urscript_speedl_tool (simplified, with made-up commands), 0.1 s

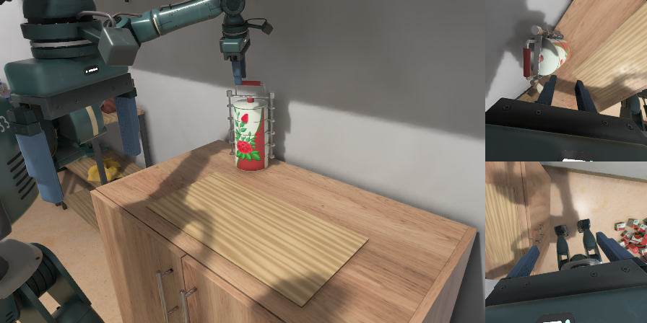R -171 170 361, 0 100 0, -41 0 -91, 110. L -14 221 1030, 6 97 22, -26 22 -94, 36. Base. Camera 553, -1 43 90, 100 3 0

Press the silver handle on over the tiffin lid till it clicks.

right: speedl(in_tool([0.000, 0.000, 0.000, 0.00, 0.00, 0.00]), a=5)
right: rq_move(0)
left: speedl(in_tool([0.002, 0.003, -0.002, 0.00, 0.00, 0.00]), a=5)
left: rq_move(171)
set_base([0.000, 0.000, 0.00])
